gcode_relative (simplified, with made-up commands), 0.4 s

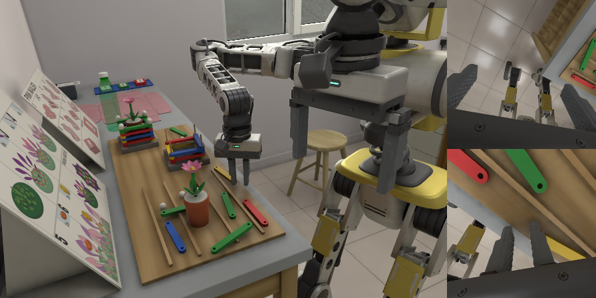R 312 -218 917, 0 0 -100, 62 -78 0, 21. L 447 140 1152, 0 0 -100, 0 -100 0, 110. Base. Camera 770 339 1355, -54 -72 -43, -78 62 -7

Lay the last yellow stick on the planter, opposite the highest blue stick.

T1 G91 G1 X-2.3 Y-17.9 Z12.4 A0.0 B-0.1 C15.6 S21.5
